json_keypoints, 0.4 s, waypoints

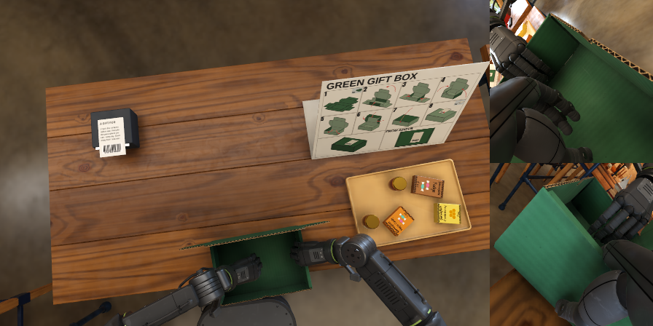R 461 -214 806, 8 13 -99, -13 98 12, 6, tips 13 33 103, 18 51 105, 3 51 104, -10 51 102, -23 51 92. L 445 -46 821, 12 0 -99, 0 100 0, 27, tips 13 -21 105, 19 -64 106, 4 -56 105, -11 -57 102, -23 -59 92. Base. Camera 588 -64 1851, 16 -2 -99, -13 -99 0
{"right": {"points": [452.1, -229.4, 924.8, 463.0, -226.5, 804.6, 459.7, -200.7, 807.8], "thumb": [13.5, 32.5, 103.1], "index": [18.1, 51.5, 105.4], "middle": [3.4, 51.1, 104.2], "ring": [-10.4, 51.2, 102.1], "little": [-23.1, 50.6, 91.9]}, "left": {"points": [430.5, -46.0, 939.8, 444.8, -22.8, 820.6, 445.0, -69.5, 820.7], "thumb": [12.6, -21.2, 104.5], "index": [18.9, -64.4, 106.4], "middle": [3.7, -56.5, 105.4], "ring": [-10.8, -56.6, 102.4], "little": [-23.1, -58.5, 91.9]}, "base": [0.0, 0.0, 0.000]}

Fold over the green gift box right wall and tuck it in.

{"right": {"points": [444.8, -227.9, 935.8, 456.4, -222.6, 816.1, 454.0, -202.8, 818.4], "thumb": [15.6, 56.2, 91.2], "index": [16.6, 35.9, 99.2], "middle": [3.4, 44.9, 102.2], "ring": [-10.0, 44.7, 100.6], "little": [-22.5, 49.4, 91.6]}, "left": {"points": [412.8, 1.4, 1028.3, 427.3, 29.7, 909.2, 427.4, -26.6, 909.2], "thumb": [12.7, -16.0, 104.5], "index": [17.3, -63.5, 105.3], "middle": [3.6, -63.6, 105.4], "ring": [-10.8, -63.2, 102.4], "little": [-23.0, -65.9, 92.0]}, "base": [-0.1, 0.1, 0.000]}
